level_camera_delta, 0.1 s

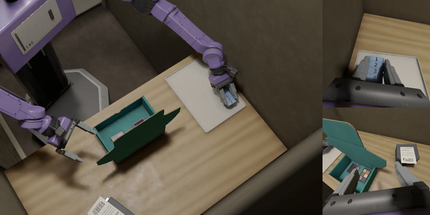R -211 1288 336, 74 61 -28, -35 0 -94, 94. L 337 1475 591, 40 64 -65, -85 0 -53, 39. Base. Camera 1527, 3 94 35, 100 -4 0

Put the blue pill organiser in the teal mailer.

R499500500 L476452497501500501498 B500500500
